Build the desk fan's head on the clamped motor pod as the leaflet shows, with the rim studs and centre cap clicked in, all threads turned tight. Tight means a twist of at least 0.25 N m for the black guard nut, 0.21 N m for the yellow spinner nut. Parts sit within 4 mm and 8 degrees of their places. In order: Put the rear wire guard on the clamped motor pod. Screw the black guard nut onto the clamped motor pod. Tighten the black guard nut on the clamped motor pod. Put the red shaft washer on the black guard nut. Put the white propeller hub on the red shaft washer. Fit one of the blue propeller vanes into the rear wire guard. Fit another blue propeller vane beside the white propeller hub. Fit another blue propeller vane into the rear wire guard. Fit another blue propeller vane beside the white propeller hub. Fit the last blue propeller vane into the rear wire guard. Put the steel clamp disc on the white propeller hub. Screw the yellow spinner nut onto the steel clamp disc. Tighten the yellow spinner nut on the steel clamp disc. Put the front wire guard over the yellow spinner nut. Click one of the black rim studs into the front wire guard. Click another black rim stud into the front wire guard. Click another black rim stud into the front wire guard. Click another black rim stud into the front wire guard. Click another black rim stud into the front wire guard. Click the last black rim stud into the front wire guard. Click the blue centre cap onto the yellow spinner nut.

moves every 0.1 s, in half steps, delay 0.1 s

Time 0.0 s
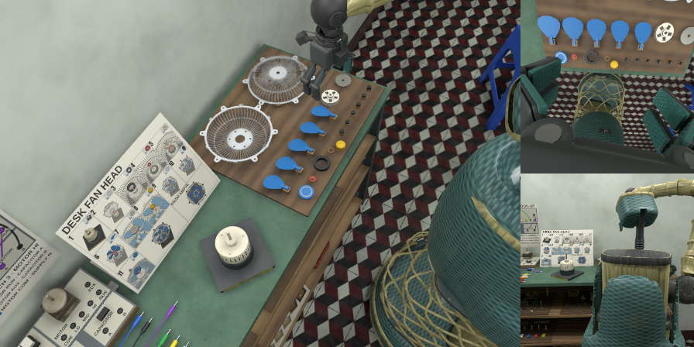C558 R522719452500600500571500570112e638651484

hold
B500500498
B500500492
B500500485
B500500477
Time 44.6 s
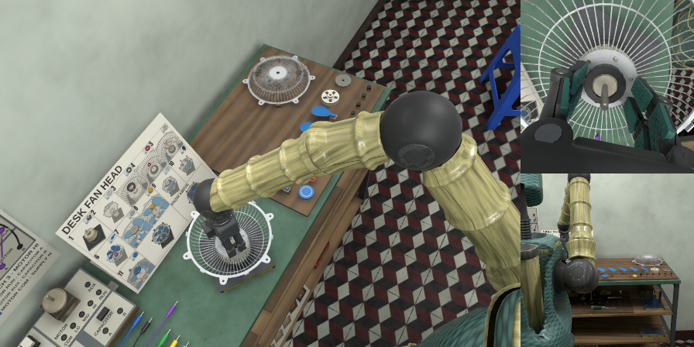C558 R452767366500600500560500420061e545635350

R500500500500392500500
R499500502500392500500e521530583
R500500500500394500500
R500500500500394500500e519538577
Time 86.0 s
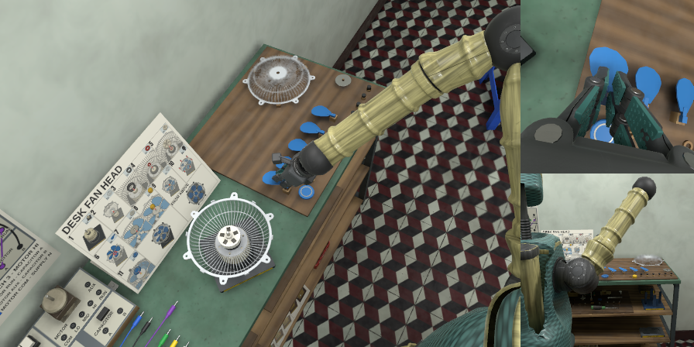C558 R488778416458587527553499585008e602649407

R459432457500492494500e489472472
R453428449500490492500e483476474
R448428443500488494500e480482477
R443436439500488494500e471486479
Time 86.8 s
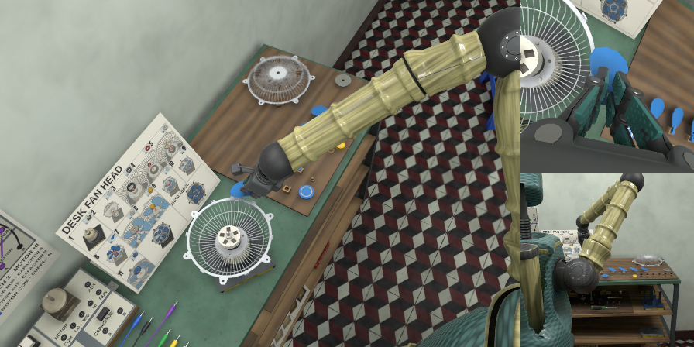C558 R466752393464591522538492592008e591641396

R430490425502486492500e423506471
R430492425504484493500e425508470
R435494429502484492500e429510471
R449498446502488494500e444508477
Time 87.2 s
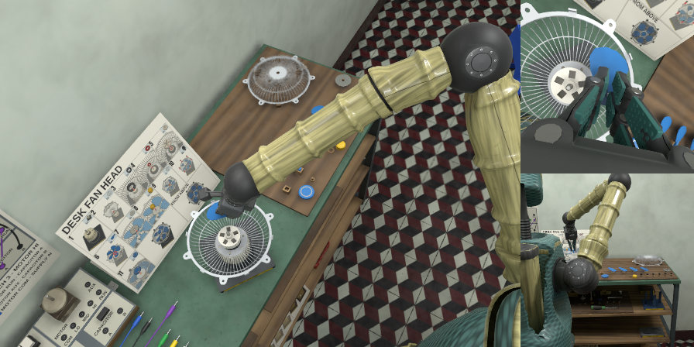C558 R451749377468593520527488596008e574642389

R466504465501492496500e459508484
R481514480e471508492
R491524489e482510497
R497518497e490506499
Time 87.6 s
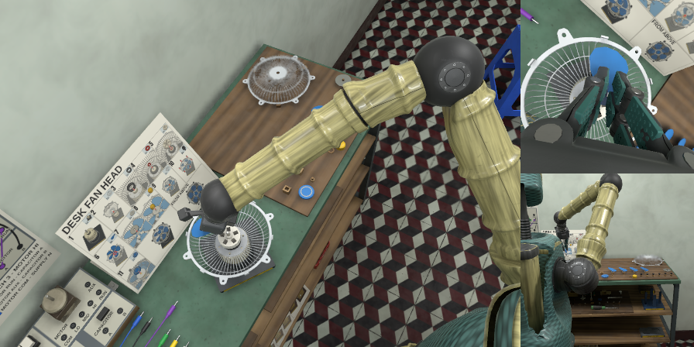C558 R443750368471594519520486597008e564643385

Re496502499
hold
hold
hold
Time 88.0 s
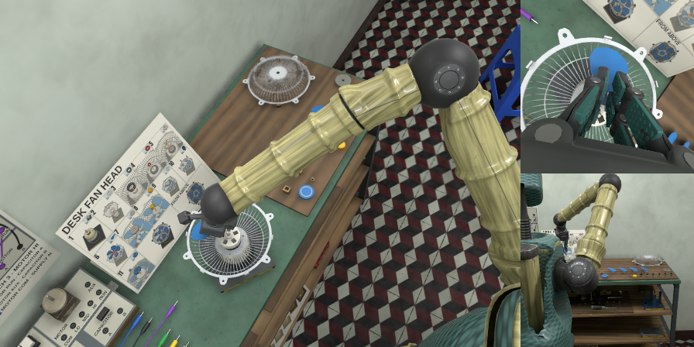C558 R442753367470594519520487597008e563644385

R502504499502498501500
R505506497
R507508498501500502500
R504508499501500504500
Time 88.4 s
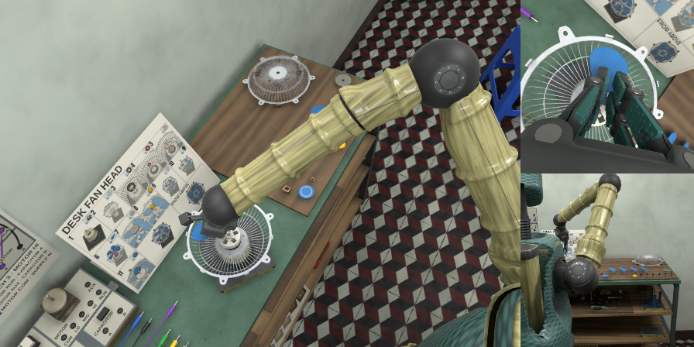C558 R443753367470593520519486597008e563644385

R502508499501498504500
R501506498499494504500
R499504498498490506500
R498502499495490511500
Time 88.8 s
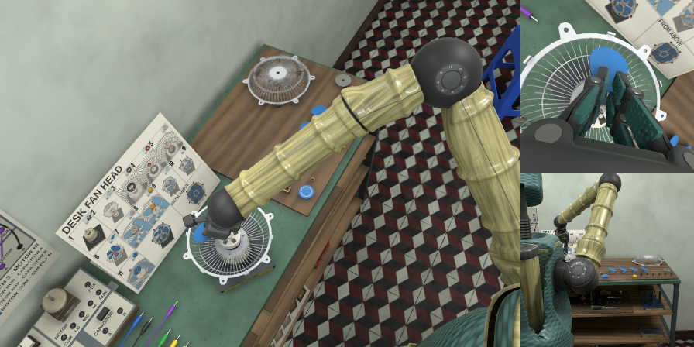C558 R444755367467592519518486597008e564643385

R503502503491496516500e529508527
R507504504490502520500
R507506504490506520500
R505506504493506517500
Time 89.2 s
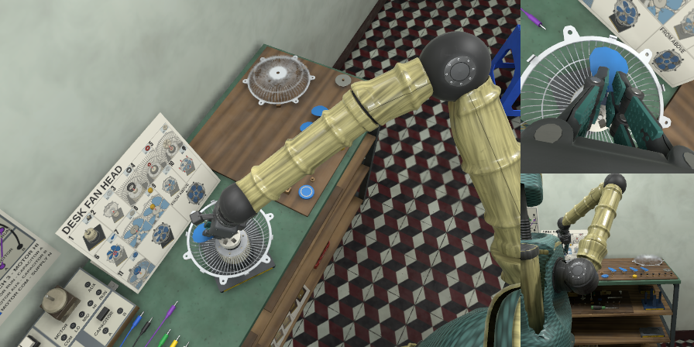C558 R444756368456589513516493599008e569644389

R504508501497504512500
R502508501498502508500
R500504500
hold
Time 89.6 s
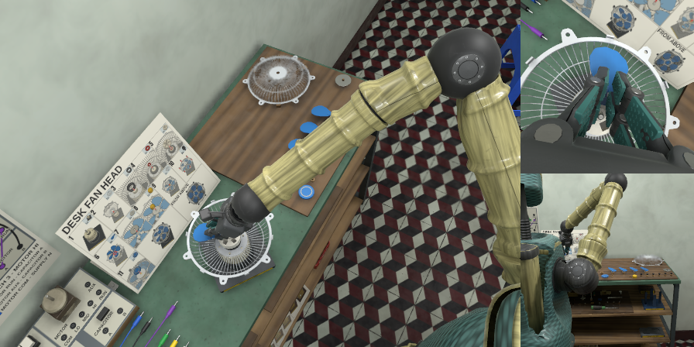C558 R445758368448585511520499598008e571642388

hold
hold
R500500500500500500510
R500500500500500500504
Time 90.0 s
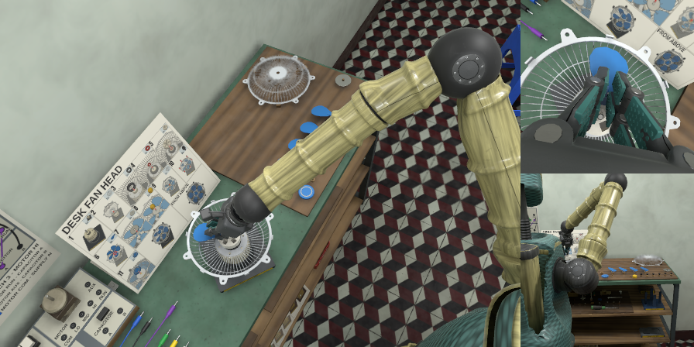C558 R445758368448585511520499598009e571642388

R500496500
R501486498
R501474498e514498508
R503466503500502500500e520498510
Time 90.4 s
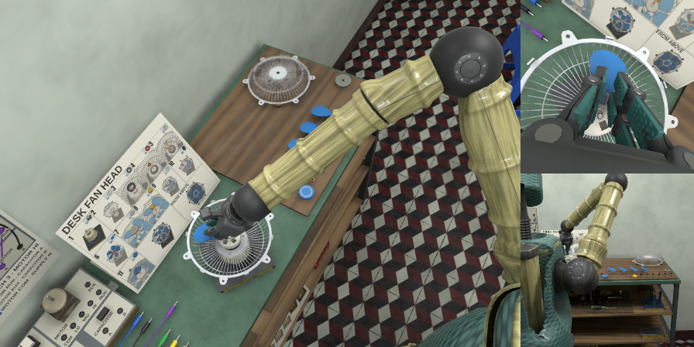C558 R445756368448585511520499598013e572641388

R508464509500502500540
R515472519500502500540
R526482531500504500540
R538494547498508499500e542500521
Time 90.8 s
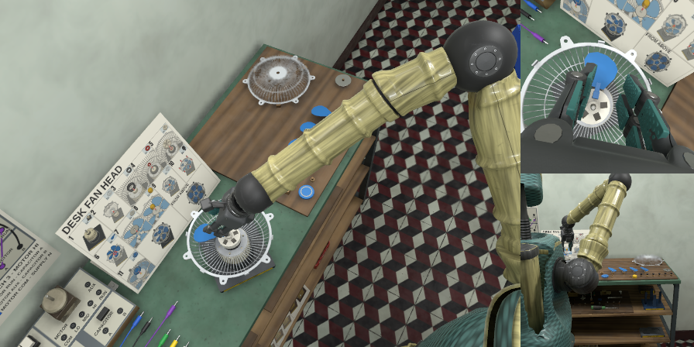C558 R448749371448585512521499598051e578640390

R548502558499510498500e549502525
R556506571501510498500e555502525
R563508577501512498500e562504524
R567512578501514498500e564506525
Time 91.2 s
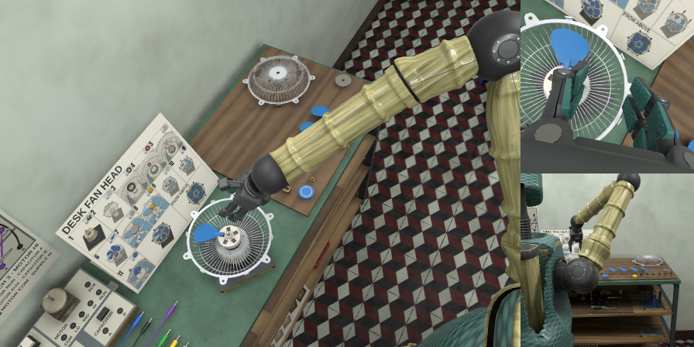C558 R459750385450585515528499596057e588640395

R567518578501512498500e560508524
R565526577501512498500e555510525
R563532577499514498500e550512523
R562538574499512498500e544514521
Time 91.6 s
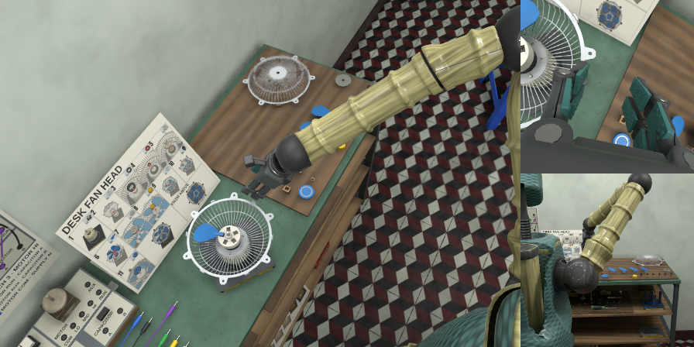C558 R473754402452585520537500593057e602642401

R560542572501512498500e539516522
R560544572501512498500e536518521
R558546571501512498500e536522521
R557546569501512498500e534524520
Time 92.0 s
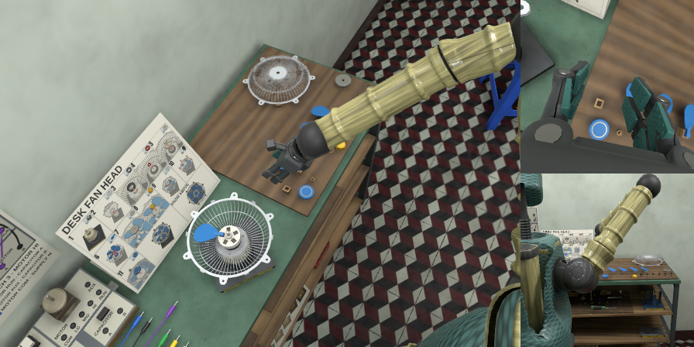C558 R486763418455586523545500589057e611646406

R557546567501512498500e532522520
R546538555501508498500e526518518
R534526539501506498500e517514513
R517512520
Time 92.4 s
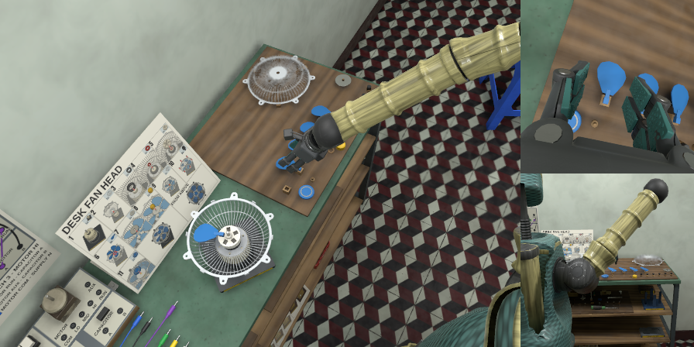C558 R497772431457587526551500586057e619652411

R505502506
hold
hold
R499524498500502500460
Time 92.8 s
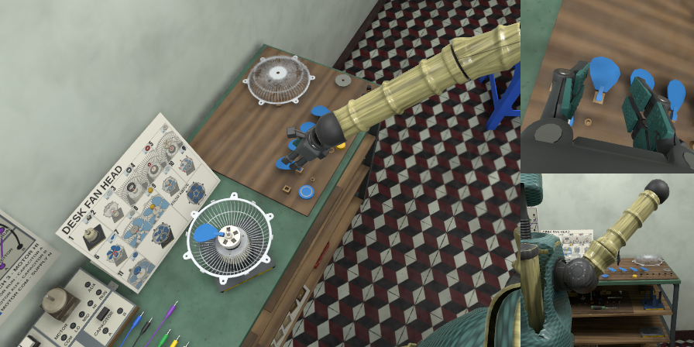C558 R499773433458587526552500585057e620653411

R499546498
R496554499
R498544499
R500524500
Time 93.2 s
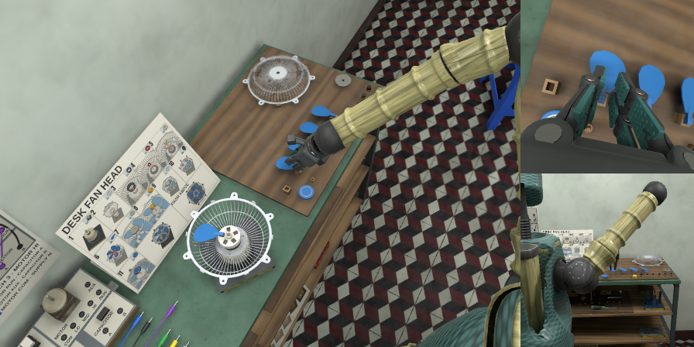C558 R498783433458587527553500585017e615655413

R501508498
hold
hold
R498500499500500500482
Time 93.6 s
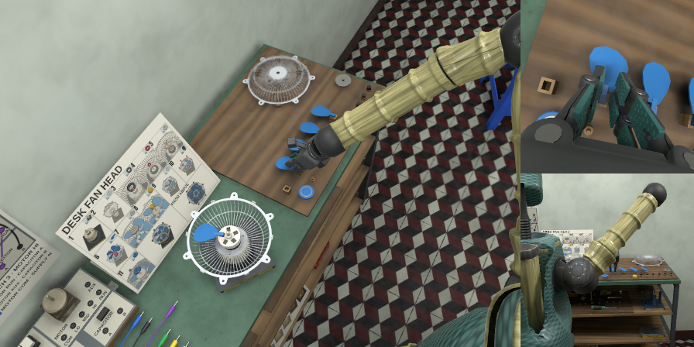C558 R498785433458587527553500585017e613656414

hold
hold
R500498500
hold
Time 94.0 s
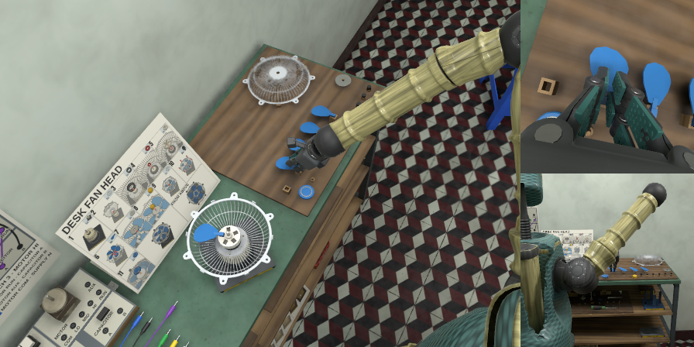C558 R498785433458587527553500585008e613656414

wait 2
R500490500
R500480500e512494495
R501470498e515490492
R499466496500496500500e515488490
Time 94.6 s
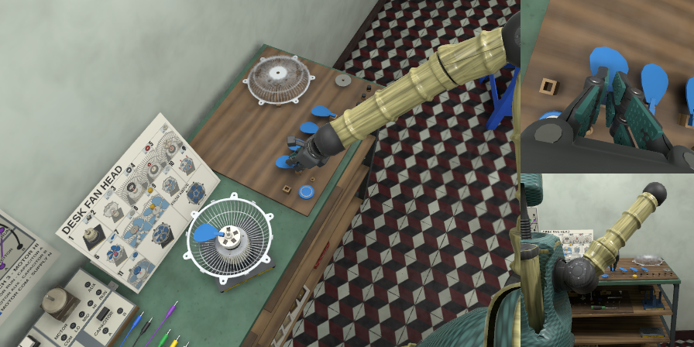C558 R498783433458587526553500585008e615656414

R490464485501484498500e519490493
R482462470501468496500e527508506
R477458458501454496500e545534526
R475456451499444496500e550550536
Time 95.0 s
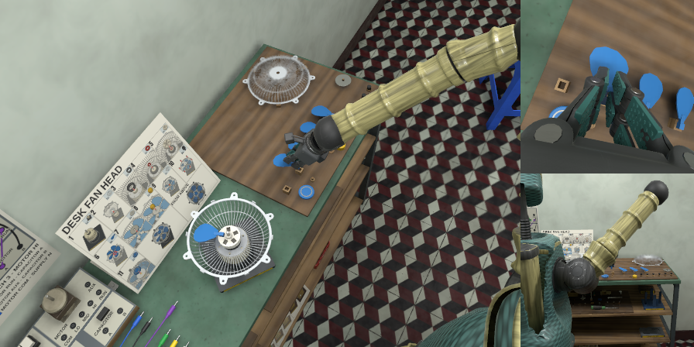C558 R496775430456587522542498591008e619654413

R472454448499440496500e539558537
R467450442501436496500e527560537
R466446438501430496500e512558537
R463442433503426497500e492554533
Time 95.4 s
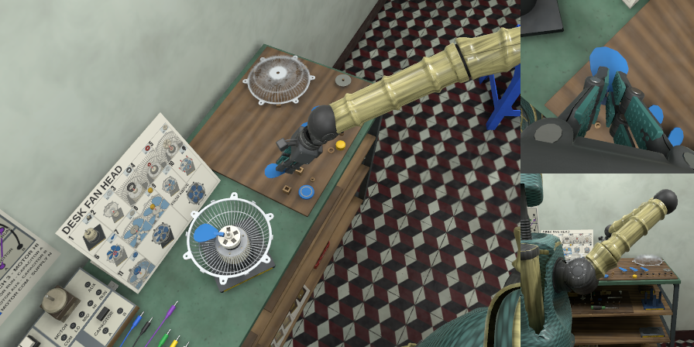C558 R490765418454589503499496600008e627665420

R462444430503422497500e473548528
R462450430503422497500e456540522
R461458428505420497500e442534519
R461468428504420499500e429528515
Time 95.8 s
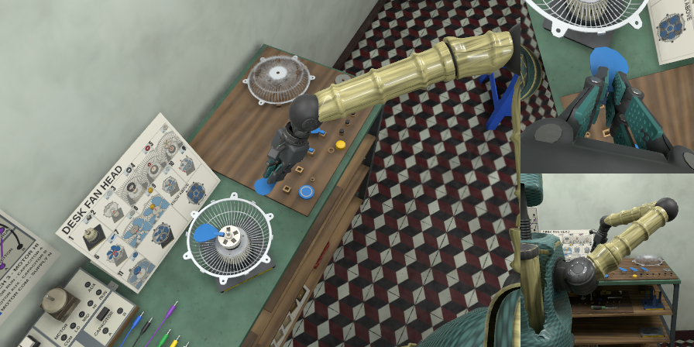C558 R482753404461590481445494583008e622674425

R460478430504422499500e422526510
R462488430506422502500e415524504
R462496430506422502500e408524500
R462498430504422501500e406522495
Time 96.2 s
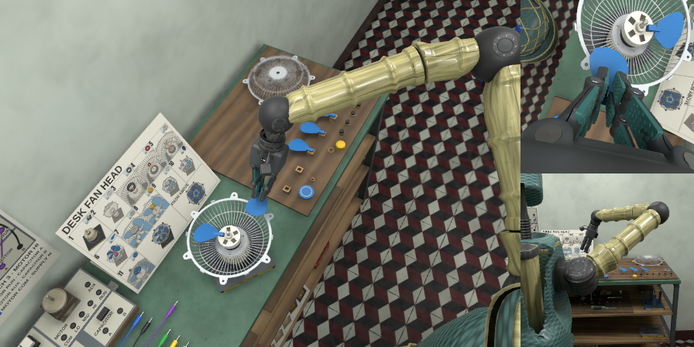C558 R474747388478592466408491537008e605679427

R462500430503422503500e403520488
R462500430505422504500e403520484
R463500433505422506500e404518478
R465502435503426505500e409516475
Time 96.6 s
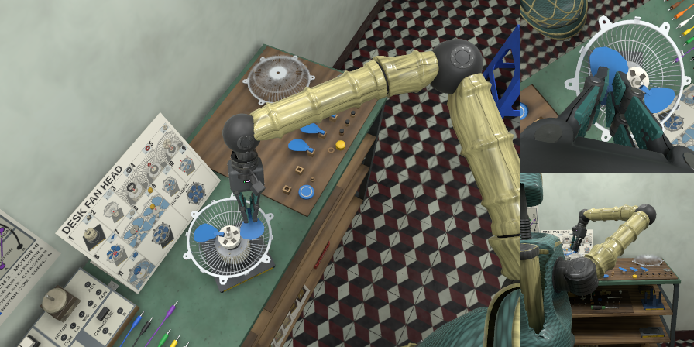C558 R466747373498593462403489478008e584684425

R469506443503436505500e419518476
R478524460501456502500
R490536478499476502500
R498526493499490502500
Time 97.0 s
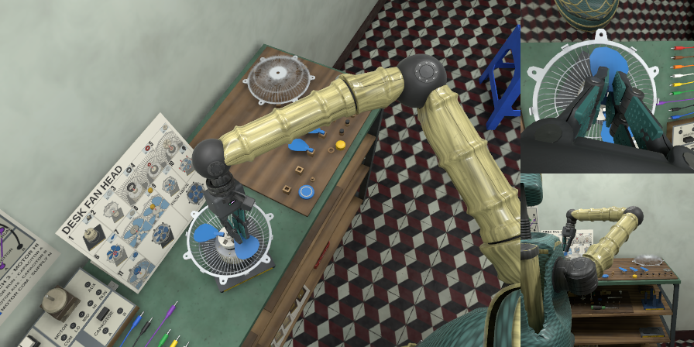C558 R460749361512594467424487436008e567688420

hold
hold
hold
R498500499
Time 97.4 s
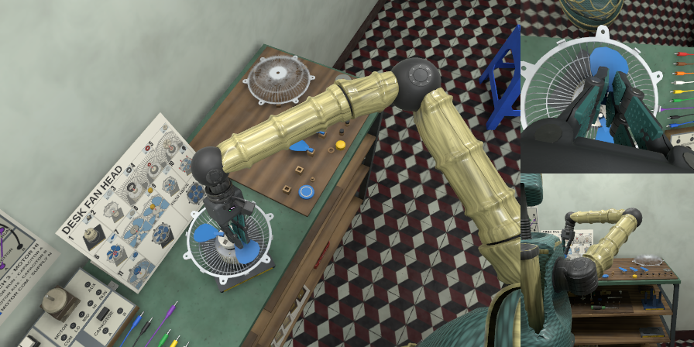C558 R459752360512594467427486433008e565689420

R496504501
R494508500499502498500
R496510499
R498510499497500497500
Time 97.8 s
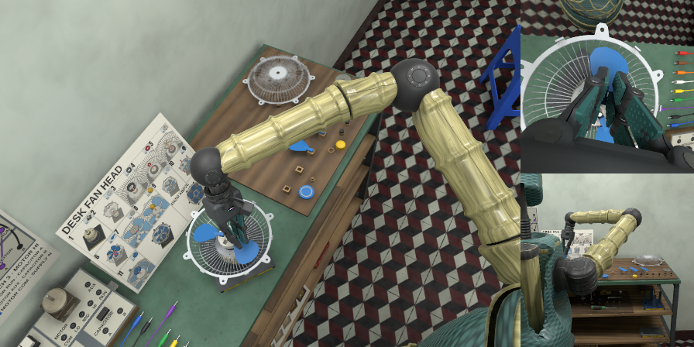C558 R459753360513593466427486433008e565690420

R502506501497494497500
R502504501499488496500
R501502498499490489500
R496502499497496482500
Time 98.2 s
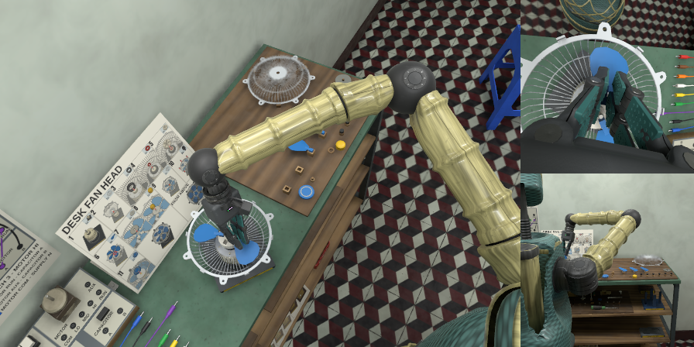C558 R459755361517592465429487430008e563691420

R494504500496502478500
R492508500498504479500
R492508498497506480500
R494508498498504487500
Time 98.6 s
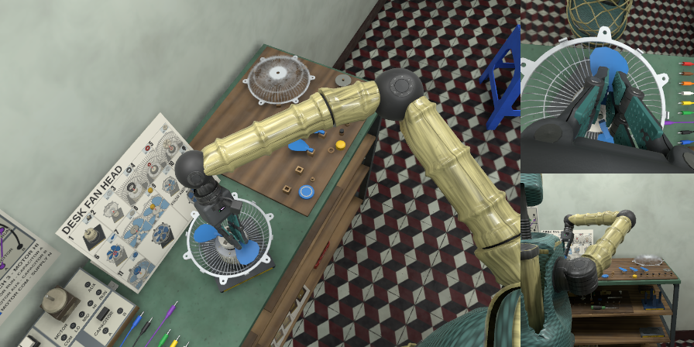C558 R458755361528589464429494430008e556693416

R496508499496504491500e486518498
hold
R500502500
hold
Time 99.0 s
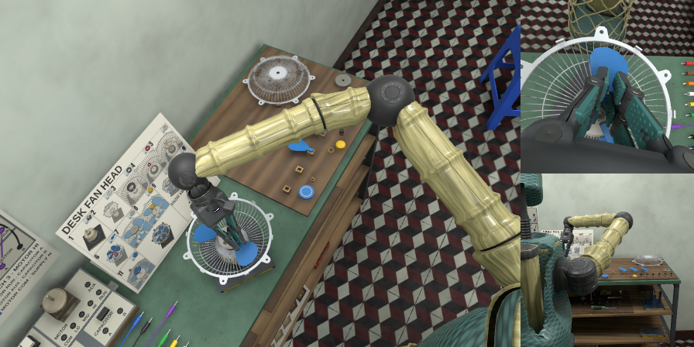C558 R457757361535585461426500433008e552696415

hold
R500500500500500500510
R500500500500500500504
hold
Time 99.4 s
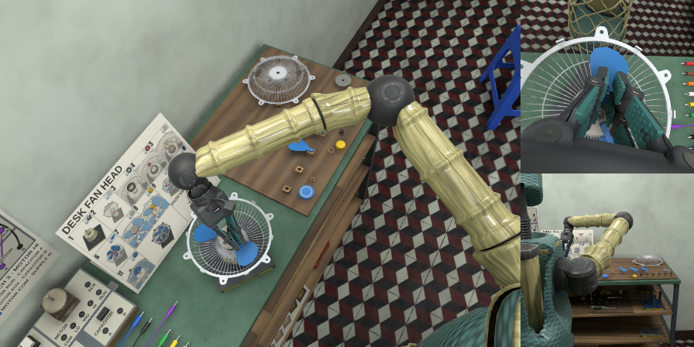C558 R457757361535585461426500433010e552696415

hold
R501494498
R501484498
R500472500
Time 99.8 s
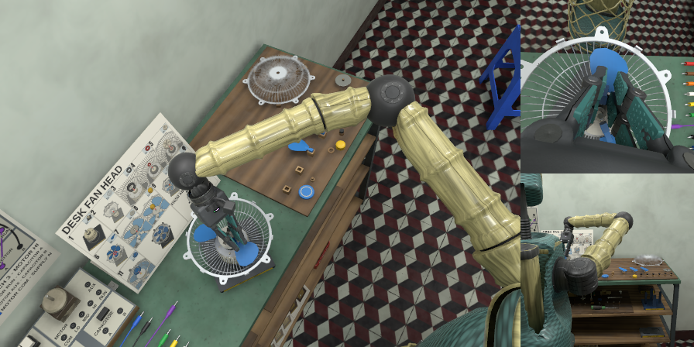C558 R457757361535585461426500433013e552695415

R503462505500506500500
R509464513500514500540
R519476528500526500540
R527488543500542500540
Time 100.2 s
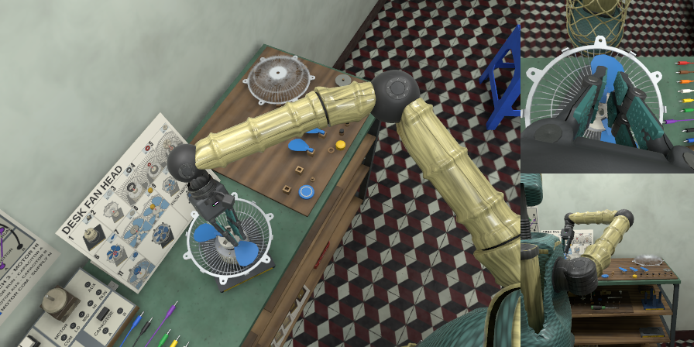C558 R457751361534585460424500435013e555691415

R535498558500556500524e595496545
R544506571500566500500e615498548
R549510581502576501500e632496547
R551512588502582501500
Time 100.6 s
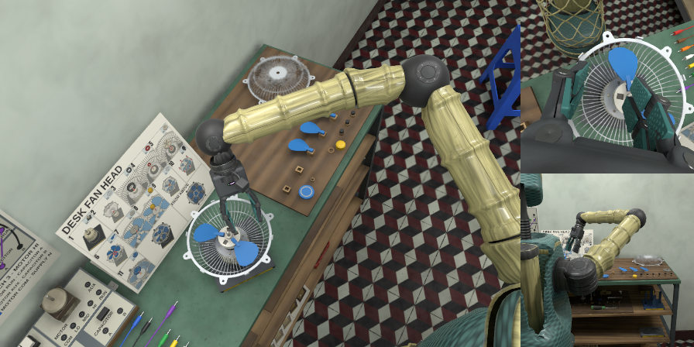C558 R465749374515585450404500472057e574690424

R553518589500584500500
R553524591502584501500
R551528588502582501500
R551528588502584501500e625488501
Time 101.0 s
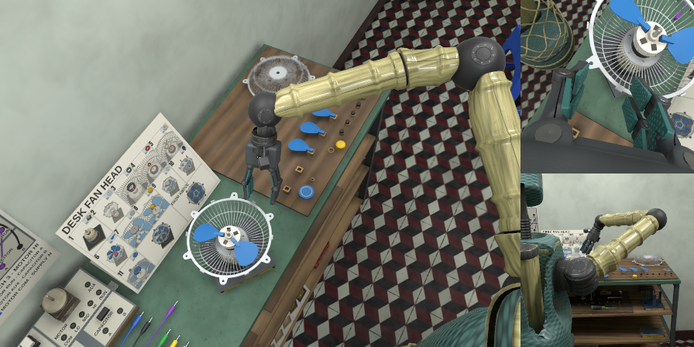C558 R476754394483586451406500534057e605687431

R553530591502584499500
R555532589502584499500
R553532589502584499500
R553532589502582499500e558454471
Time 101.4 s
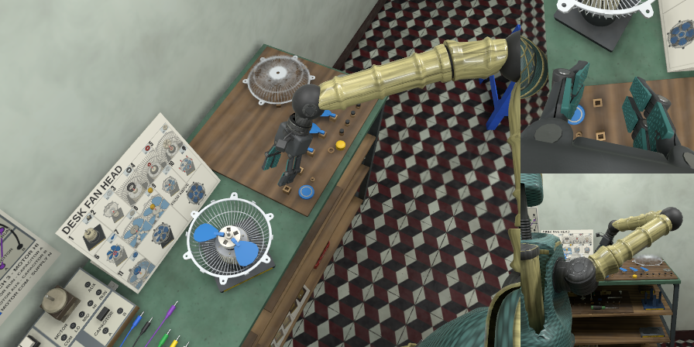C558 R486759411460586468438500579057e629683429

R551530588502580499500
R551532588502580499500
R549528583503578497500e484408449
R546526578503574497500e456402445
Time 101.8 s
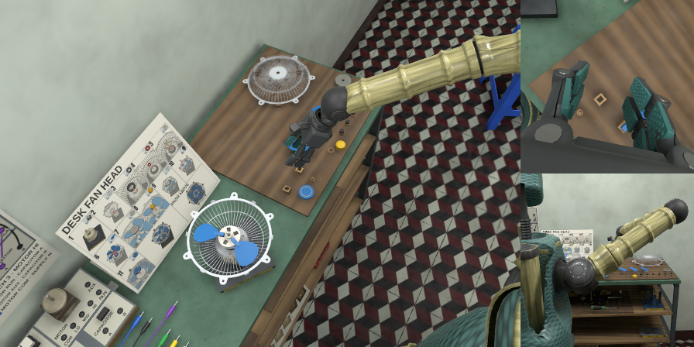C558 R499768433449586500502501600057e639671422

R540522568503562497500
R532516553503550497500
R520508533503532497500
R507502512
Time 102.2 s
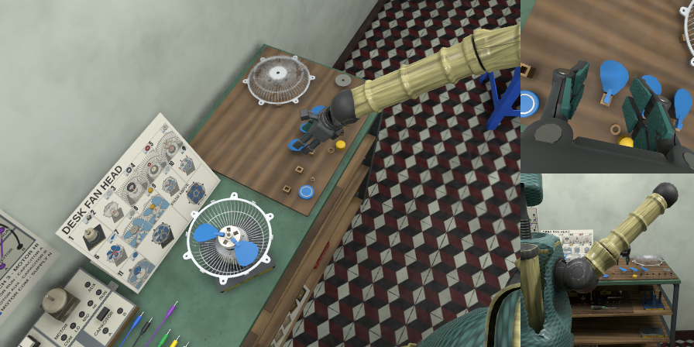C558 R508773448455586523548501588057e630654412

hold
hold
hold
R498498499500500500500
